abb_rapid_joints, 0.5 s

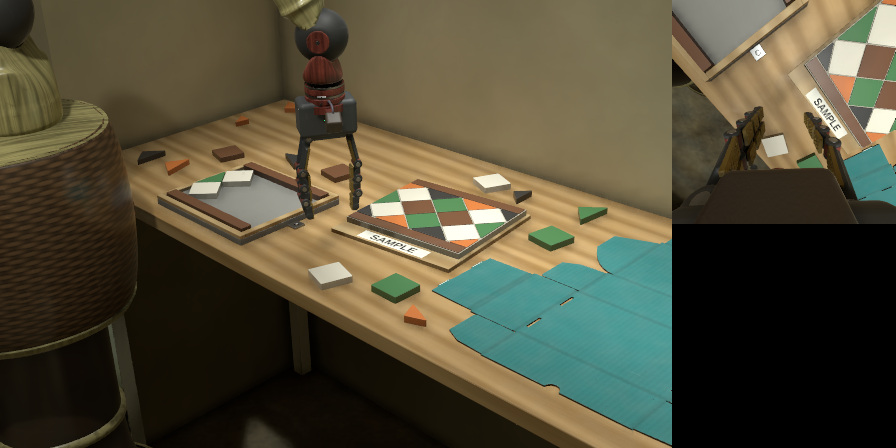R joints 36 19 38 94 1 28 -109, 455 -307 92, 1 1 -100, 95 -32 0, 65. Torso joints 287. Base. Camera -208 -1513 709, 44 79 -43, 86 -50 -5
MoveAbsJ [36.4,19.4,38.1,94.0,1.4,28.3,-109.2], vmax, fine, tool0;
g_MoveTo 65.2;
Set_torso [287.4];
Set_base [0.0,0.0,0.0];

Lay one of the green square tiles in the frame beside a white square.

MoveAbsJ [45.1,29.7,33.4,81.4,0.0,35.0,-84.9], vmax, fine, tool0;
Set_base [0.1,0.0,0.0];
